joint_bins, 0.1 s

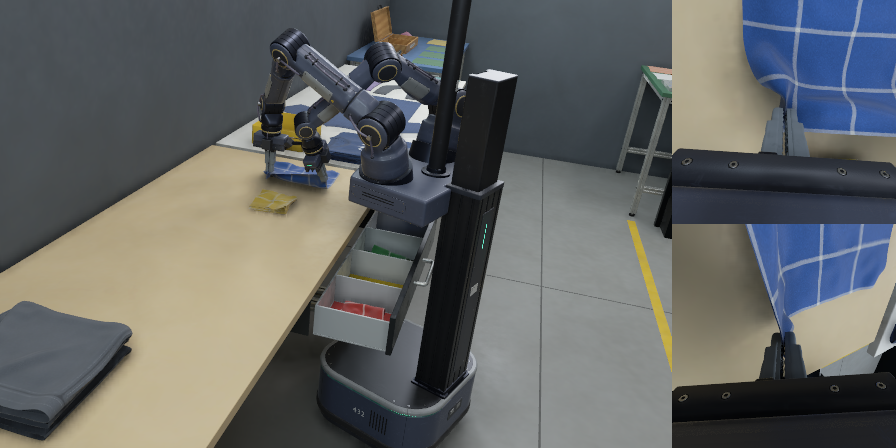R joints -75 83 -38 83 15 63 24, 342 79 860, -4 -47 -88, 31 -84 44, 2. L joints 3 56 11 89 -43 45 -33, 522 149 859, 0 0 -100, -94 -35 0, 3. Torso joints 579. Base. Camera -880 1709 1633, 52 -74 -42, -79 -61 8

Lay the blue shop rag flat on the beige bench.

127 133 129 123 128 130 132 0 131 129 127 130 126 125 127 11 128 128 128 128
